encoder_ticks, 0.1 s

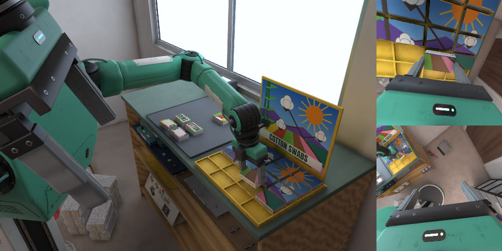R joints -1 122 46 114 -47 87 -151, 408 -298 520, 35 19 -92, 30 -95 -8, 110. L joints 83 45 -93 104 -105 78 -79, 606 210 68, 16 -1 -99, 63 -76 11, 74. Torso joints 613. Base. Camera 537 -505 673, -15 84 -51, 99 15 -5
2038,3438,2566,3345,1515,3035,332,110,2997,2561,990,3231,859,2940,1147,74,613,0,0,2048

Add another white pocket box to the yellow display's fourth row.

2038,3438,2566,3345,1515,3035,332,110,2993,2559,988,3231,854,2939,1149,72,613,0,0,2048
